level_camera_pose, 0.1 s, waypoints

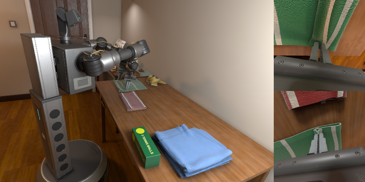R -56 560 1324, -20 98 -7, -91 -22 -36, 3. L -145 561 1539, -20 98 -8, -91 -22 -36, 8. Base. Camera 1353, 2 41 91, 100 -6 0
R486640581480598493409478464003 L464640635480598492409478464008 B500500500

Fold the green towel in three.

R488640581483598494408482464022 L465640635483598494409482463022
